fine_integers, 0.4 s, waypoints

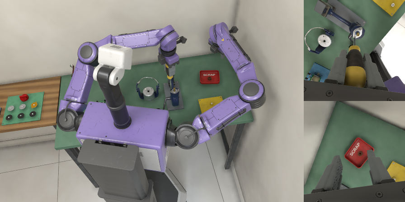R 599 -341 227, 36 -6 -93, -58 -80 -17, 48. L 387 -125 299, 0 0 -100, -75 -66 0, 30. Base. Camera -450 -303 1281, 55 19 -82, 19 -98 -9
59926,-34143,22653,-28722,9766,-5601,4843,38691,-12538,29896,28570,-13001,45,2954,0,0,0

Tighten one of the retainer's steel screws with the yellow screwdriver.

59907,-34135,22662,-28721,9765,-5605,4843,38625,-12366,29892,31281,2664,48,24,-13,1,-3
